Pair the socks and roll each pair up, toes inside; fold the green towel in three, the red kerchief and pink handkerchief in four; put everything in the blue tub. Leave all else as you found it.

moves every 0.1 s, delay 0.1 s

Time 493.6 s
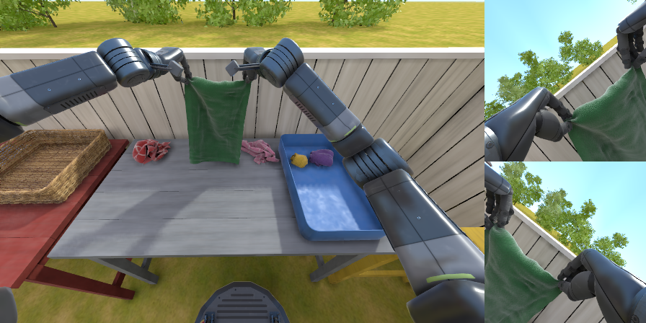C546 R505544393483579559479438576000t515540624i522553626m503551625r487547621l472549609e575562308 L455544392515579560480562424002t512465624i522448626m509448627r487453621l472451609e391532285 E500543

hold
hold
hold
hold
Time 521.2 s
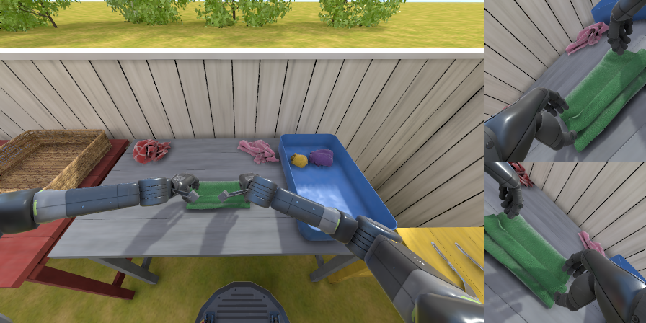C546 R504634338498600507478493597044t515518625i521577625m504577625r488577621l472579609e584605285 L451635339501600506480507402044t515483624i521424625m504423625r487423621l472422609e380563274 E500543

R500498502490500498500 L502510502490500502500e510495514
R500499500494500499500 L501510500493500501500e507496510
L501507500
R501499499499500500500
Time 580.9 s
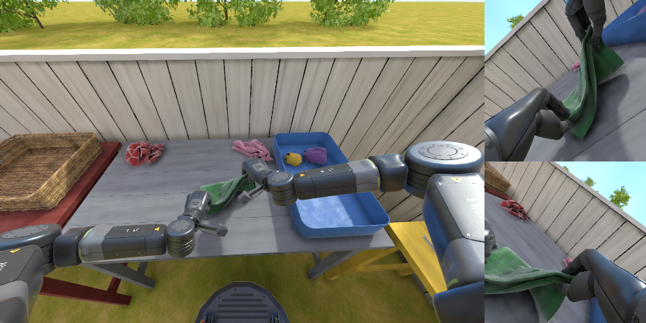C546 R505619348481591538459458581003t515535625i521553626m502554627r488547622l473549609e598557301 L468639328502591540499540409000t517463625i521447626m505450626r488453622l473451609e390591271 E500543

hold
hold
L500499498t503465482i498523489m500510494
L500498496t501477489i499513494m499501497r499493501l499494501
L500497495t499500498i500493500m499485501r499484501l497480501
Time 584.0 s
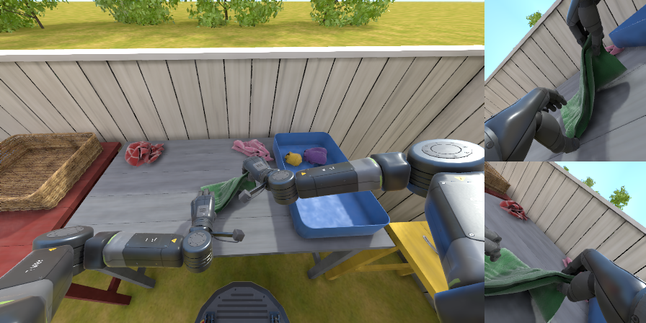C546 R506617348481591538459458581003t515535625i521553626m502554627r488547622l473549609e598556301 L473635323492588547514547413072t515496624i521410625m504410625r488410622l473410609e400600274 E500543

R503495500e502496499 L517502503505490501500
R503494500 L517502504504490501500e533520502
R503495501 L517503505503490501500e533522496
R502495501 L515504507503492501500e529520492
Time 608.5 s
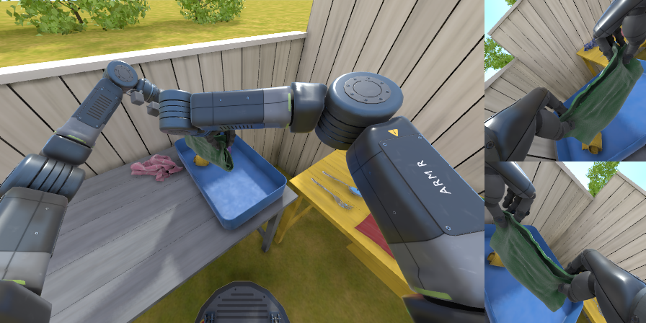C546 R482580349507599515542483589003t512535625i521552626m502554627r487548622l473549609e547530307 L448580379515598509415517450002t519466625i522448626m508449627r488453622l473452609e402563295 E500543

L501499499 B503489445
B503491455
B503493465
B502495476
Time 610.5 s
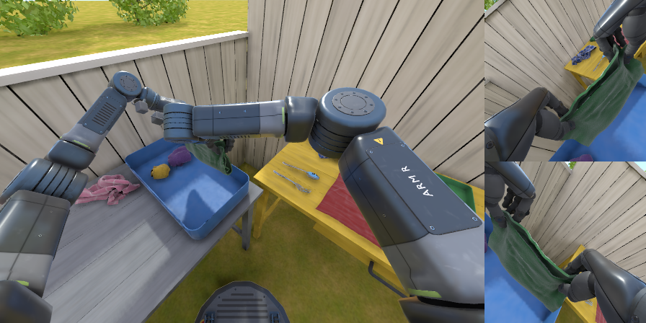C546 R481586351507599515541483590003t512535625i521552626m502554627r487548622l473549609e546536309 L447586381515598509416517449002t519466625i522448626m509449627r488453622l473452609e402565295 E500543

R500517501 L499516501
R500517501e499516501 L499517500500499500500
R500517501501499501500e500521502 L500517500
R501518500e499520502 L501517500
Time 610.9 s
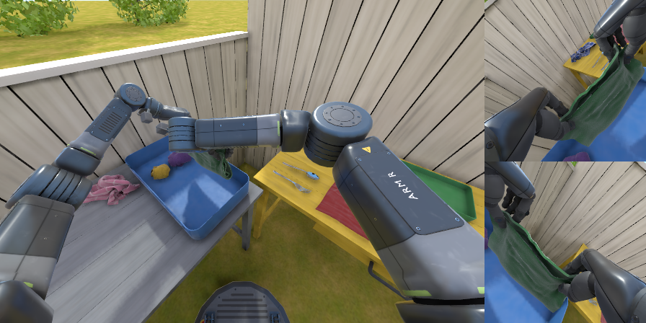C546 R481596352507599515541483590003t512535625i521552626m502554627r487548622l473549609e545543310 L446596382515598509416518448002t519466625i522448626m509449627r488453622l473452609e402570294 E500543

R502518499500500500500e499517501 L502518500
R502516499e499517500 L502516500
R501517499e500521499 L501517499
R501518499e500519499 L501517499
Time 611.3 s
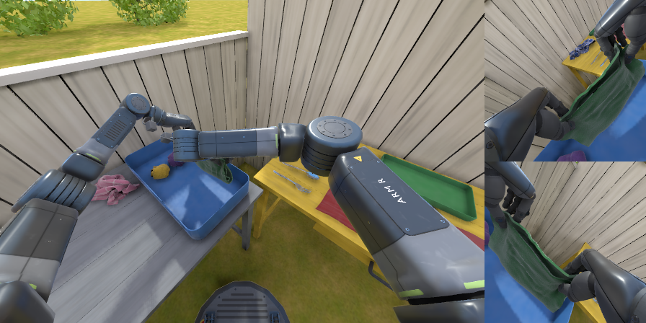C546 R481603352507599516540483590003t512535625i521552626m502554627r487548622l473549609e545550310 L447603382515598509416517448002t519466625i522448626m509449627r488453622l473452609e403573293 E500543

R502517499e500515499 L501517499
R502518499e499517499 L502517499
R501517500e499521498 L502517499
R501518499 L501517499
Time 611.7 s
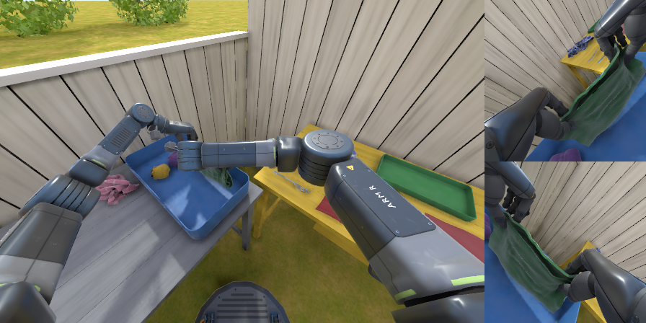C546 R481611352507599516540483590003t512535625i521552626m502554627r487548622l473549609e545557310 L447611382515598509416517448002t519466625i522448626m509449627r488453622l473452609e404576292 E500543

R501517499 L501516499
R501517498501500500500e498516497 L500517498
R500517497e498521496 L499517497501500500500
R497516494501500500500e495519495 L497516495501500499500
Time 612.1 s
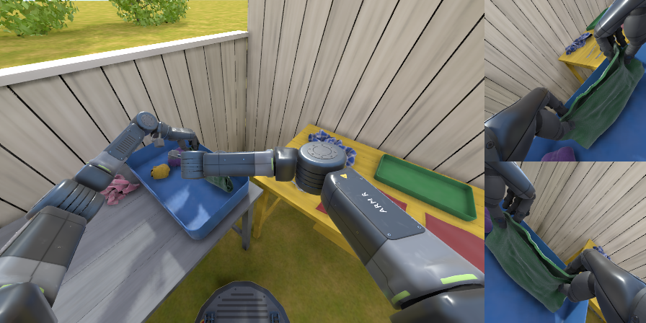C546 R481619352507598516540482590003t512535625i521552626m502554627r487548622l473549609e545564309 L447619382515598509416518448002t519466625i522448626m509449627r488453622l473452609e405579292 E500543

R495514492502500499500e492514495 L495514492501500499500
R493513490e491515494 L493512490501500498500
R493513489502500500500e491519493 L492513489
R492512489502500500500e491516493 L492512489501500499500
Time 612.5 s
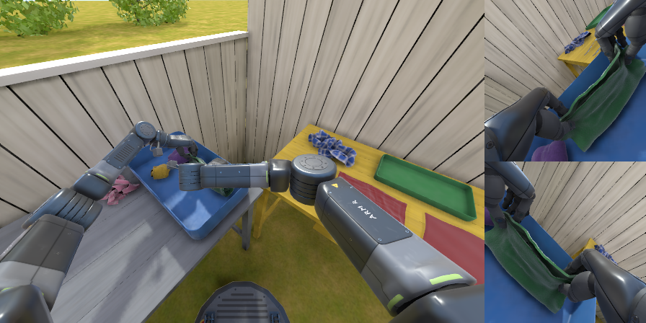C546 R478625349508598518540480589003t512535625i521552626m502554627r487548622l473549609e543572307 L444625379517598511417520448002t519466625i522448626m509449627r488453622l473452609e403583288 E500543

R492512490e490512494 L492511490501500499500
R492512489501500499500e489514493 L492511489501500499500
R492511488501500499500e489517491 L491511488501500499500
R491509488502500500500e489514491 L491509488501500498500
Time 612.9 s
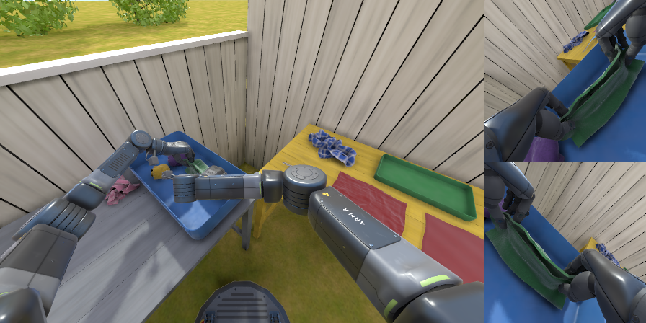C546 R474631345509598520540478589003t512535625i521552626m502554627r487548622l473549609e539578304 L440630375518598512417522448002t519466625i522448626m509449627r488453622l473452609e399587284 E500543

R491509488502500500500e489510492 L491509488
R491509487e488512491 L491509487
R491509487501500499500e488515489 L491508487501501499500
R490508486e487513489 L490507487
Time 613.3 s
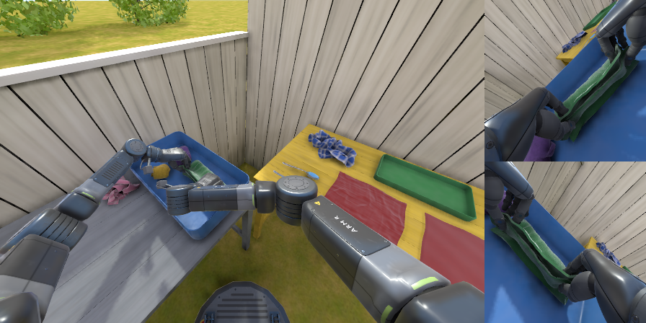C546 R471635340510597522540476589003t512535625i521552626m502554627r487548622l473549609e535584300 L436635370520597513418524448002t519466625i522448626m509449627r488453622l473452609e396589279 E500543

R489507486501500500500 L489507487
R489506486 L489506486
R490506487501500500500e488509490 L490506486500500499500
R492504489e490510490 L492504489
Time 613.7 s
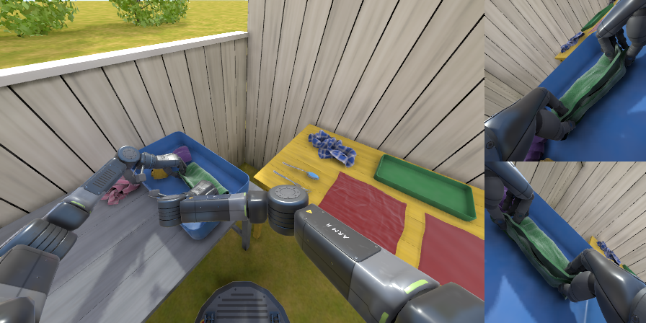C546 R466638335510597523540475588003t512535625i521552626m502554627r487548622l473549609e530588296 L432638365521597513418525449002t519466625i522448626m509449627r488453622l473452609e392591273 E500543

R495503491e492509492 L494503492
R498501495e495504495 L497501495
Re497502498
hold
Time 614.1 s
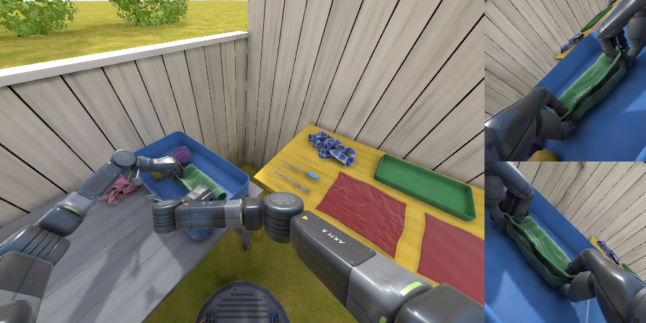C546 R464640333510597524540474588003t512535625i521552626m502554627r487548622l473549609e527591293 L429639362522597514418526449002t519466625i522448626m509449627r488453622l473452609e390592270 E500543

hold
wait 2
R500499498t507538482r500499499 L500500498i497522489r500499500l500499500
R499499497t506526489i498487495m502494496r499506500l498506501 L498500498t499473488i498512494m496505495r499493501l498494501
R499498496t504503497i500508500m501510499r499515501l497516501 L497499497t497496497i499492500m496491499r499482501l497482501
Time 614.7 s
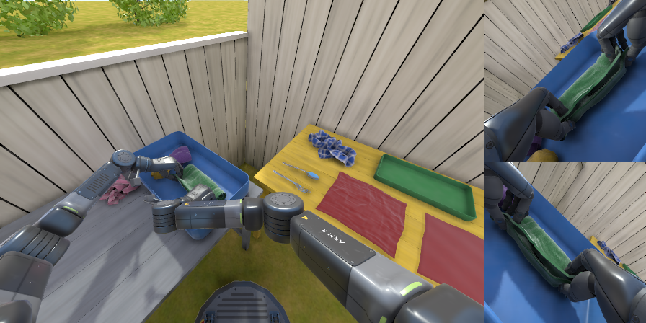C546 R463640332510597524540474588003t512535625i521552626m502554627r487548622l473549609e527591293 L429639362522597513418526449002t519466625i522448626m509449627r488453622l473452609e390592270 E500543

R500498496t503486500i500519500m501516500r499523500l499523501 L497499497t496514499i500481499m497482499r500475500l498476501
R500498495t503482500i500520500m502514499r500517500l501521499 L498498498t496518500i499482500m498480499r500480499l501481499
R499498495t502480501i500519498m501514499r502508498l502512499 L498497498t497519500i499481498m499481499r501490499
R499498496t500492500i500508499m501507499r501506499l501507499 L498497498t499508500i500492499m499491499r501495499l502494499
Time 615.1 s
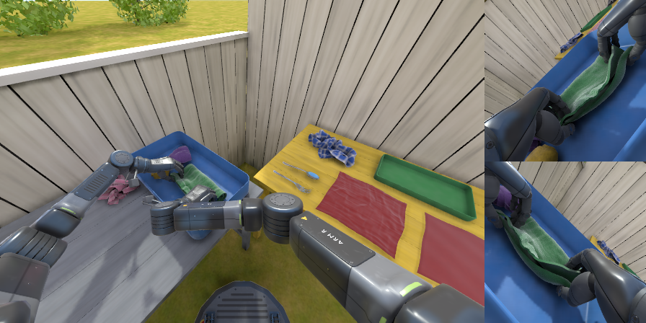C546 R463639331510597523540474588027t515526624i521568627m503568626r486569623l471570610e527591293 L428639361522597513418526449027t516474624i521432626m504433625r487430622l471429610e389591269 E500543

R500498496t500499500i500502499 L498497497t500501500i500498499m500498500
R500498496i500498500 L498497497r500498500
R499497496m500499500 L498497497i500502501m500502501
R499497496 L498498497
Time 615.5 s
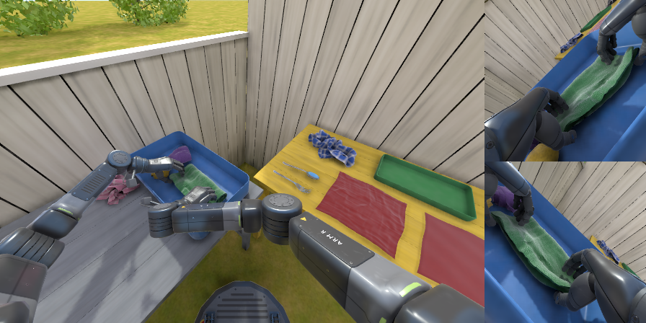C546 R462639329510597523540474588042t515518624i521575625m504575625r487574622l472577609e527592292 L427639361522597513418526449042t515482624i521425625m504425625r488425621l472423609e388591268 E500543

R499498496 L498498497
R500498496 L498498497
R500498496 L498497497
R500498496 L498497497
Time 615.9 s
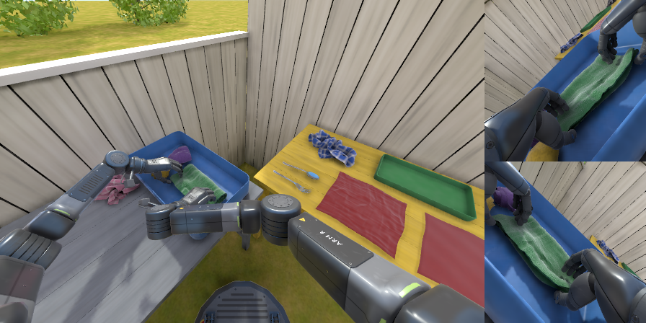C546 R462638328510597523540474588040t515519624i521574625m504574625r487575622l472577609e526592292 L425638360522597513418526449040t515481624i521426626m504426626r488425622l473423609e388591267 E500543

R499498496 L498497498
R499497496 L498498498
R499497496 L498498498
R500498497
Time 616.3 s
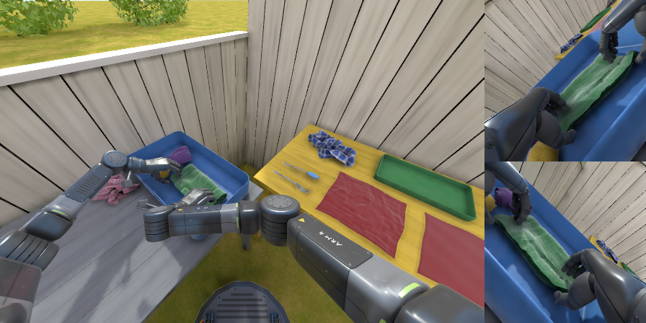C546 R461638327510597523540474588040t515519624i521574625m504574625r487575622l472577609e525592292 L424638359522597513418526449040t515481624i521426626m504426626r488425622l473423609e387590267 E500543

hold
L501498499
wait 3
R501493499 L501493499500500501500
R501486498499500500500 L501486499
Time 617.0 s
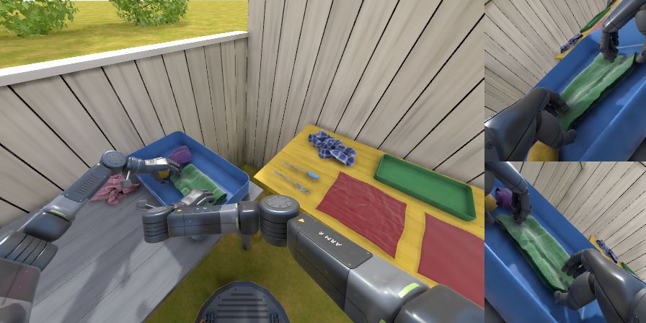C546 R461638326510597523540474588040t515519624i521574625m504574625r487575622l472577609e525592291 L424638359522597513418526449040t515481624i521426626m504426626r488425622l473423609e387590267 E500543

R501478498498500501500 L500478498499499502500
R501474498497500502500 L499474498499499503500
R501472497497499502500e501485509 L498471498499499503500
R501471497497497501500e501473515 L497471497498498503500
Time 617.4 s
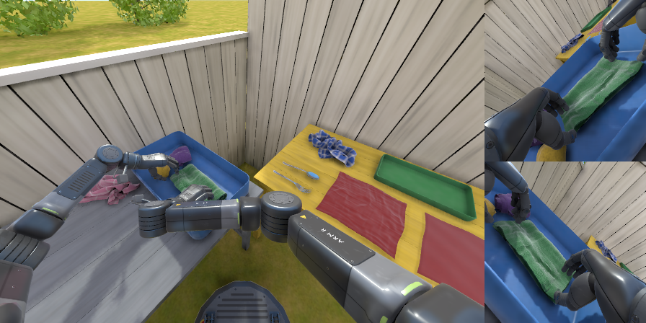C546 R461630326509597521540477589040t515519624i521574625m504574625r487575622l472577609e526589293 L423630358519597513418523448040t515481624i521426626m504426626r488425622l473423609e385587266 E500543

R501471497497496500500e501467517 L496471496498496503500
R502472497497496500500e503468516 L495472495499495502500
R502473496498496501500e504472513 L493472494499495502500
R503473495498495501500e505475510 L491472493499496502500
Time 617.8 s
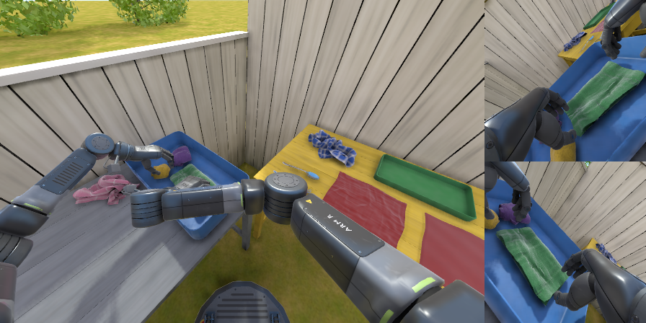C546 R461619325507598517536481592040t515519624i521574625m504574625r487575622l472577609e527578300 L421619357515598511419518444040t515481624i521426626m504426626r488425622l473423609e381581265 E500543

R503474495498495501500e505477508 L490473492498496502500
R503475496498496501500e504479507 L491475492499496501500
R503480497498497501500e503482506 L492480493499496501500
R502485497e502486504 L493486495
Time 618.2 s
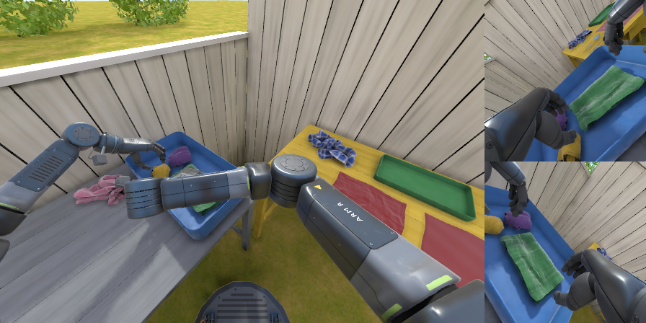C546 R462608323505599515530484594040t515519624i521574625m504574625r487575622l472577609e530568304 L417608354512599510423515438040t515481624i521426626m504426626r488425622l473423609e377576262 E500543

R501491498499498500500e500491502 L497491497499499501500
R501497499500499500500
hold
hold
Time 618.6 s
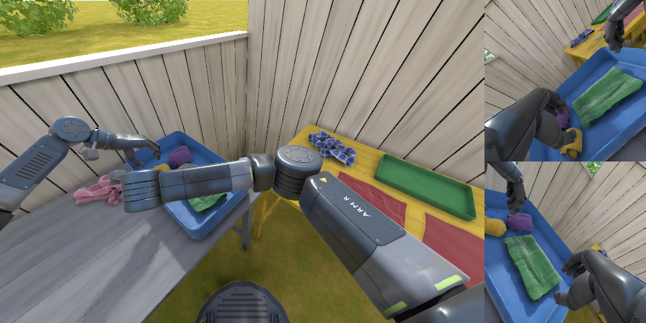C546 R462604322504599514527486595040t515519624i521574625m504574625r487575622l472577609e531564305 L415604353510599509424514436040t515481624i521426626m504426626r488425622l473423609e376573261 E500543

hold
B500501506
B499503516
B498505527
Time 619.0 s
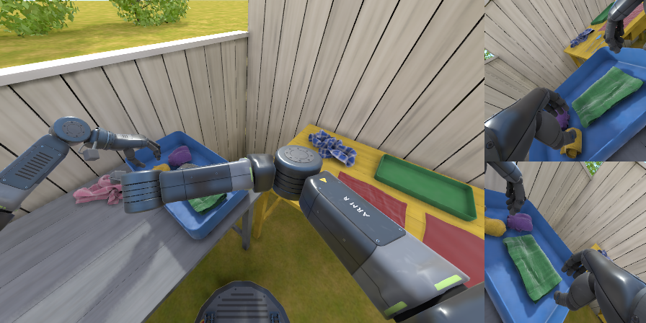C546 R462605322504599514527486595040t515519624i521574625m504574625r487575622l472577609e531564305 L415604353510599509424514436040t515481624i521426626m504426626r488425622l473423609e376573261 E500543

L499499498 B497506537
R500498498 B497508547
B496510557
B496511564
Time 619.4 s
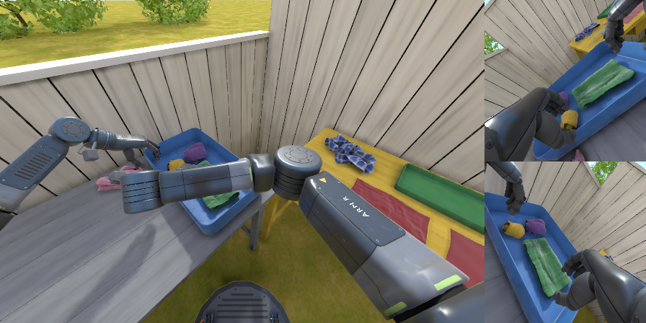C546 R462605322504599514527486595040t515519624i521574625m504574625r487575622l472577609e531564305 L414605353510599509424514436040t515481624i521426626m504426626r488425622l473423609e376573261 E500543

B495512570
B495513574
B494513577
B494513579
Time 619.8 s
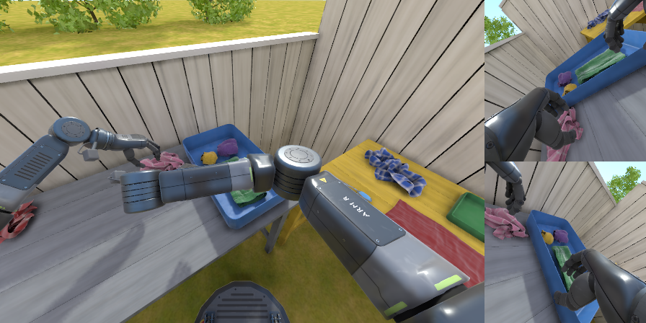C546 R462604322504599514527486595040t515519624i521574625m504574625r487575622l472577609e528564305 L414605353510599509424514436040t515481624i521426626m504426626r488425622l473423609e374573257 E500543

B494513579
B495513577
B495513575
B495512570
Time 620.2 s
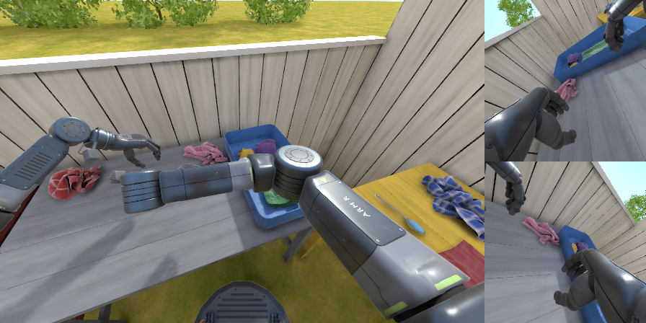C546 R462604322504599514527486595040t515519624i521574625m504574625r487575622l472577609e531564305 L415605353510599509424514436040t515481624i521426626m504426626r488425622l473423609e376573261 E500543

B495511562
B496509555
B497508546
B498506536
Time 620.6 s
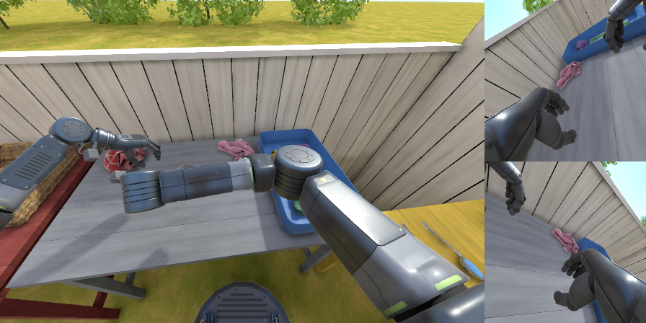C546 R462604322504599514527486595040t515519624i521574625m504574625r487575622l472577609e532564305 L415605353511599509424514436040t515481624i521426626m504426626r488425622l473423609e376573261 E500543

B498504526
B499502515
hold
hold
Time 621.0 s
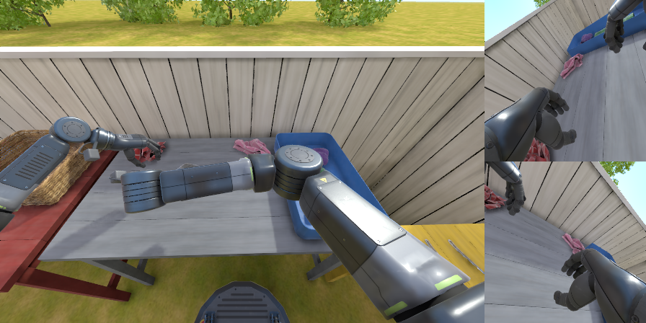C546 R462604323504599514527485595040t515519624i521574625m504574625r487575622l472577609e532564305 L415605353510599509424514436040t515481624i521426626m504426626r488425622l473423609e376574261 E500543

hold
hold
hold
hold
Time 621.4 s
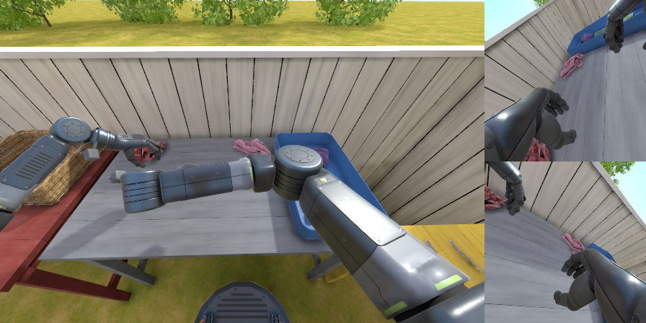C546 R462604323504599514528486595040t515519624i521574625m504574625r487575622l472577609e531564305 L415605353510599509424514436040t515481624i521426626m504426626r488425622l473423609e376574261 E500543

hold
hold
R508499504501498500500e508492504 L507499502501499500500
R515500511501497500500e518485508 L513500506501497499500
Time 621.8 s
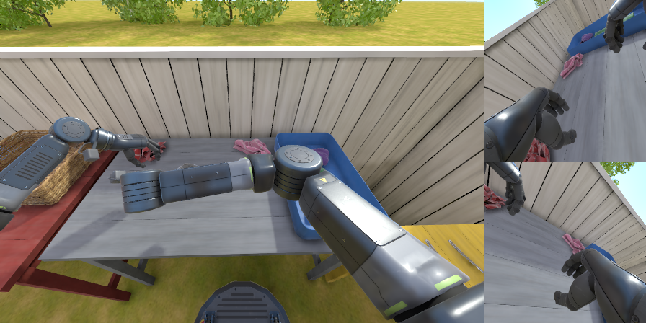C546 R462604323504599514527486595040t515519624i521574625m504574625r487575622l472577609e531564305 L415605353510599509424514436040t515481624i521426626m504426626r488425622l473423609e376573261 E500543

R524500518501495500500 L520500511502496499500
R530501523502493500500 L525500515503495498500
R533502525503492500500 L528501516503494498500
R533501525503493500500 L528501515503493498500
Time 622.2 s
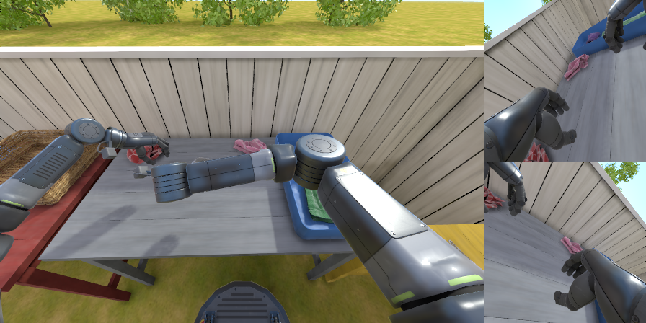C546 R472605331503599517519483597040t515519624i521574625m504574625r487575622l472577609e542560309 L423605359512598513429517432040t515481624i521426626m504426626r488425622l473423609e378576264 E500543

R532501525502493500500e541494504 L527501515503494498500
R532501525502492500500e541495501 L527500515503494498500
R533501525502492500500e542499499 L527500515503494498500
R533501525503492500500e541504496 L527501515503494498500
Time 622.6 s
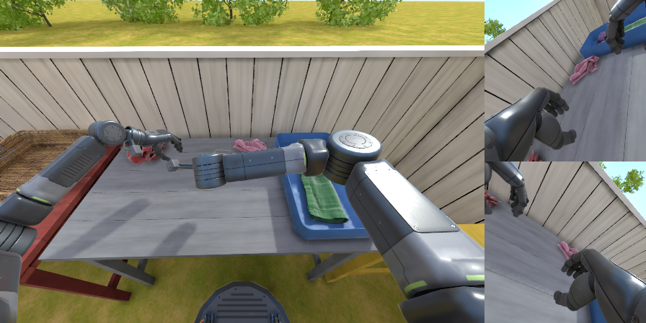C546 R485606342501598520508480598040t515519624i521574625m504574625r487575622l472577609e560558311 L434606366513598518436522427040t515481624i521426626m504426626r488425622l473423609e382579270 E500543

R533502525503493501500e540503494 L527503515503494498500
R533501525503493501500 L527500516503493498500
R533502524502492500500 L527501515503493498500
R532502525502492500500 L527501515503494498500
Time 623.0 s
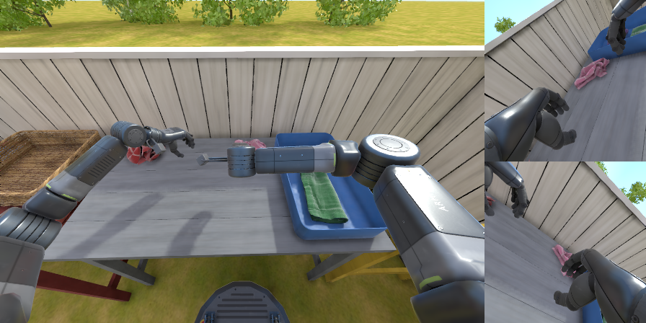C546 R498607353498597524498476597040t515519624i521574625m504574625r487575622l472577609e577559309 L445608373514596522444526422040t515481624i521426626m504426626r488425622l473423609e388582275 E500543

R533501526503493500500 L527501515503494498500
R533501525503493500500e529497489 L527501515503494498500
R533501525502493500500e528496488 L528502515503494498500
R533501525502492500500e525498488 L528501515503494498500
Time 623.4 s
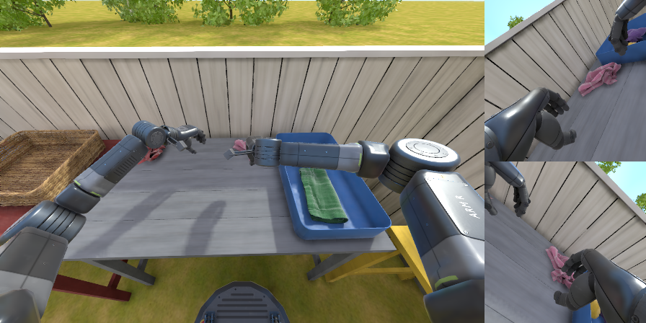C546 R511608365496596527487473595040t515519624i521574625m504574625r487575622l472577609e590558304 L456608380515595527452531418040t515481624i521426626m504426626r488425622l473423609e395585281 E500543

R533502525503492501500e523498488 L527500516504494498500
R531502524503493501500 L525501515503494498500
R525500520502494500500 L521501512503495498500
R518500514501496500500 L515500508502496499500
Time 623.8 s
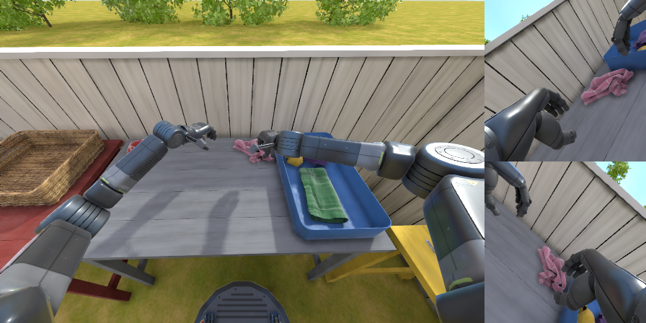C546 R524609376492595529477470593040t515519624i521574625m504574625r487575622l472577609e600557299 L466609387516593532460536416040t515481624i521426626m504426626r488425622l473423609e404589287 E500543

R510499507501498500500 L508500503
hold
hold
hold
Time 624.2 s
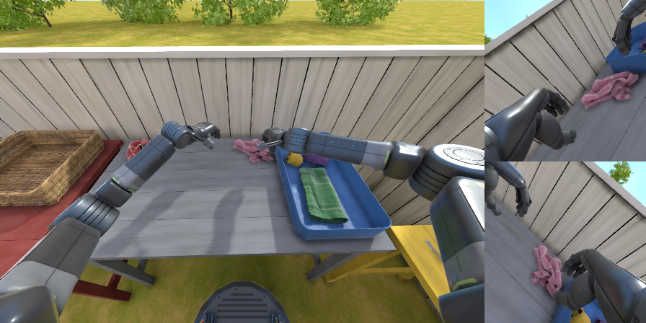C546 R527610379492595529474469592040t515519624i521574625m504574625r487575622l472577609e602557298 L469610389515593534462537415040t515481624i521426626m504426626r488425622l473423609e409590289 E500543

hold
hold
R498499498 L499499500
hold
L499498499
